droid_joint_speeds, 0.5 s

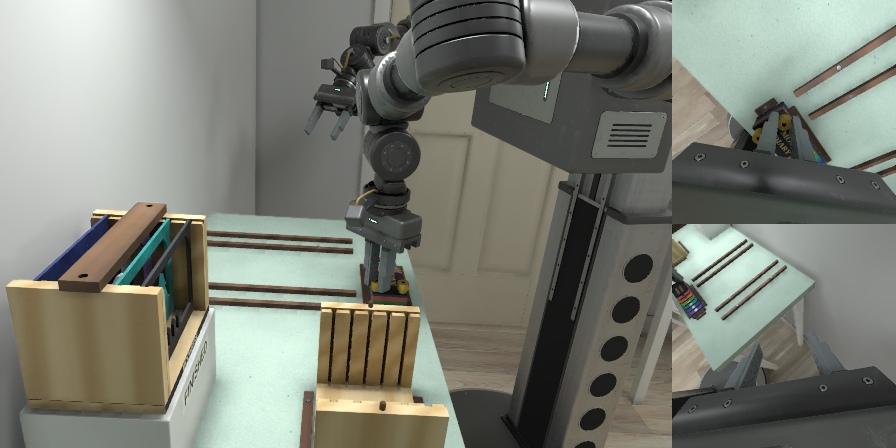R joints 106 93 -115 134 -39 -2 -99, 414 -366 167, 50 50 -71, 71 -71 0, 63. L joints 95 22 -115 120 -67 -7 36, 419 163 50, 0 0 -100, 51 -86 0, 17. Torso joints 703. Camera 662 876 441, -22 -90 -37, -98 21 6

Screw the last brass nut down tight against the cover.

[0.00, 0.00, -0.01, 0.00, 0.01, 0.00, -0.01, 0.43, 0.03, -0.02, -0.06, -0.01, 0.06, 0.01, -1.12, 0.91, 0.002]
